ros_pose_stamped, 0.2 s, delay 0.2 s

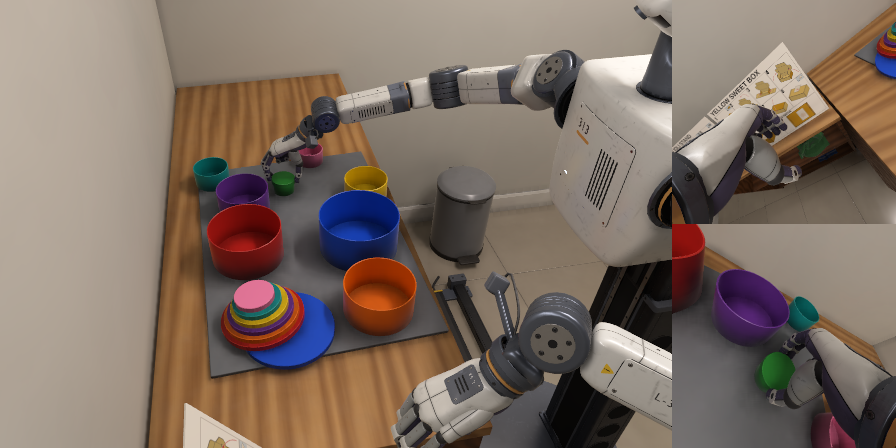R 616 -573 57, 8 1 -100, 95 -29 7, 59, tips 16 9 124, 23 83 125, 6 83 125, -10 43 56, -22 42 51. L 500 340 272, 0 0 -100, -100 0 0, 62, tips 15 -8 124, 21 -85 126, 4 -85 125, -12 -87 121, -27 -88 109. Base. Camera 689 682 935, -13 -75 -64, -98 18 -1
right_pose: {position: {x: 0.6161, y: -0.5733, z: 0.0572}, orientation: {x: 0.803, y: 0.595, z: 0.036, w: 0.018}}
right_gripper: {position: 0.0589}
right_thumb: {thumb_x: 0.0163, thumb_y: 0.0094, thumb_z: 0.1244}
right_index: {index_x: 0.0234, index_y: 0.0834, index_z: 0.1255}
right_middle: {middle_x: 0.0063, middle_y: 0.0833, middle_z: 0.1253}
right_ring: {ring_x: -0.0097, ring_y: 0.0429, ring_z: 0.0560}
right_little: {little_x: -0.0219, little_y: 0.0419, little_z: 0.0506}
left_pose: {position: {x: 0.5002, y: 0.3399, z: 0.2725}, orientation: {x: -0.708, y: 0.707, z: 0.000, w: 0.000}}
left_gripper: {position: 0.0619}
left_thumb: {thumb_x: 0.0152, thumb_y: -0.0084, thumb_z: 0.1244}
left_index: {index_x: 0.0209, index_y: -0.0855, index_z: 0.1256}
left_middle: {middle_x: 0.0042, middle_y: -0.0852, middle_z: 0.1252}
left_ring: {ring_x: -0.0123, ring_y: -0.0865, ring_z: 0.1215}
left_little: {little_x: -0.0275, little_y: -0.0881, little_z: 0.1092}
base: {forward: 0.0000, left: 0.0000, turn_left: 0.000}

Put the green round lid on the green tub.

right_pose: {position: {x: 0.6169, y: -0.5731, z: 0.0521}, orientation: {x: 0.802, y: 0.596, z: 0.022, w: -0.001}}
right_gripper: {position: 0.0659}
right_thumb: {thumb_x: 0.0161, thumb_y: 0.0049, thumb_z: 0.1245}
right_index: {index_x: 0.0238, index_y: 0.0879, index_z: 0.1255}
right_middle: {middle_x: 0.0063, middle_y: 0.0878, middle_z: 0.1255}
right_ring: {ring_x: -0.0099, ring_y: 0.0423, ring_z: 0.0558}
right_little: {little_x: -0.0212, little_y: 0.0411, little_z: 0.0513}
left_pose: {position: {x: 0.5001, y: 0.3399, z: 0.2725}, orientation: {x: -0.708, y: 0.707, z: 0.000, w: 0.000}}
left_gripper: {position: 0.0622}
left_thumb: {thumb_x: 0.0153, thumb_y: -0.0081, thumb_z: 0.1244}
left_index: {index_x: 0.0209, index_y: -0.0857, index_z: 0.1256}
left_middle: {middle_x: 0.0042, middle_y: -0.0850, middle_z: 0.1249}
left_ring: {ring_x: -0.0123, ring_y: -0.0863, ring_z: 0.1215}
left_little: {little_x: -0.0275, little_y: -0.0883, little_z: 0.1092}
